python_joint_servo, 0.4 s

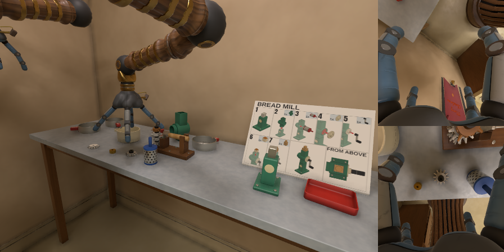R joints 11 86 -103 98 83 -78 -139, 581 120 121, 0 0 -100, -67 -74 0, 195, tips 0 -109 179, 144 0 160, 0 109 179, -143 0 160. L joints 8 99 77 122 -104 -97 -41, 279 678 389, 0 0 -100, 0 -100 0, 195, tips 0 110 179, 110 0 179, 0 -110 179, -110 0 179. Torso joints 404. Camera 77 -555 365, 79 55 -26, 58 -82 3
right.servo_j([0.186, 1.495, -1.797, 1.714, 1.457, -1.357, -2.427])
right.gripper.move(0.195)
right.move_thumb(0.000, -0.109, 0.179)
right.move_index(0.144, 0.000, 0.160)
right.move_middle(0.000, 0.109, 0.179)
right.move_ring(-0.143, 0.000, 0.160)
left.servo_j([0.136, 1.719, 1.342, 2.122, -1.816, -1.685, -0.718])
left.gripper.move(0.195)
left.move_thumb(0.000, 0.110, 0.179)
left.move_index(0.110, 0.000, 0.179)
left.move_middle(0.000, -0.110, 0.179)
left.move_ring(-0.110, 0.000, 0.179)
torso.move(0.404)

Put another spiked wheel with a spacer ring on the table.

right.servo_j([0.189, 1.496, -1.792, 1.701, 1.462, -1.360, -2.444])
right.gripper.move(0.178)
right.move_thumb(0.000, -0.096, 0.179)
right.move_index(0.146, 0.000, 0.158)
right.move_middle(0.000, 0.099, 0.179)
right.move_ring(-0.146, 0.000, 0.158)
